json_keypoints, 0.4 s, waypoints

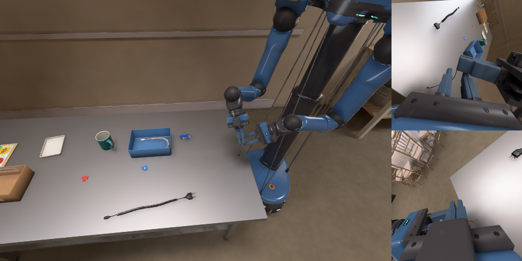R 533 -50 254, 28 62 -73, 53 -73 -42, 5. L 505 -49 235, 57 -59 -57, -13 -75 65, 24. Base. Camera 1096 191 941, -48 -47 -74, -71 70 2
{"right": {"points": [498.8, -125.0, 341.6, 526.2, -40.9, 259.5, 539.8, -59.6, 248.8]}, "left": {"points": [435.7, 22.0, 303.4, 501.8, -65.2, 249.4, 507.5, -32.1, 220.9]}, "base": [0.0, 0.0, 0.000]}

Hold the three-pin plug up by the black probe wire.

{"right": {"points": [498.5, -124.7, 341.6, 527.2, -42.5, 258.4, 538.0, -57.4, 250.0]}, "left": {"points": [437.8, 20.0, 301.2, 504.4, -64.5, 244.8, 509.2, -36.6, 220.9]}, "base": [0.0, -0.1, 0.000]}
